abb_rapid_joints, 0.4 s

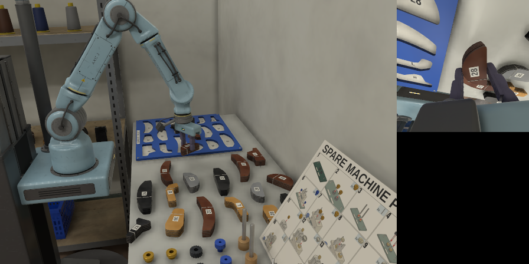R joints 5 28 5 126 -13 31 -37, 462 -3 858, 1 0 -100, 55 -83 0, 39. Torso joints 468. Base. Camera 350 -1164 1367, 13 92 -37, 99 -15 -3
MoveAbsJ [4.5,27.5,5.0,125.8,-13.1,30.7,-36.6], vmax, fine, tool0;
g_MoveTo 38.9;
Set_torso [468.5];
Set_base [0.0,0.0,0.0];

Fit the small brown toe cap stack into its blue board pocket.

MoveAbsJ [-9.0,30.1,-6.1,120.3,-2.9,34.5,-4.1], vmax, fine, tool0;
g_MoveTo 29.1;
Set_base [0.0,-0.1,0.0];
